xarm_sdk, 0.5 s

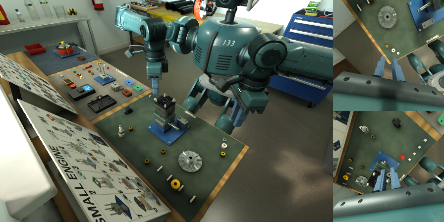R 432 -50 180, -1 0 -100, -72 -69 0, 13. L 385 247 188, 0 0 -100, -73 -68 0, 20. Base. Camera 791 318 528, -56 -49 -67, -67 74 2
right.set_servo_cartesian([431.5, -50.1, 180.0, 179.8, 0.4, -46.4])
right.set_gripper_position(103)
left.set_servo_cartesian([385.1, 247.1, 187.6, 179.7, 0.0, -46.8])
left.set_gripper_position(153)
base.move(0.0, 0.0, 0.0)

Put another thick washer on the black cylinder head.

right.set_servo_cartesian([465.6, -23.1, 186.6, 179.9, 0.3, -46.3])
right.set_gripper_position(81)
left.set_servo_cartesian([385.2, 247.0, 187.7, 179.7, 0.0, -46.8])
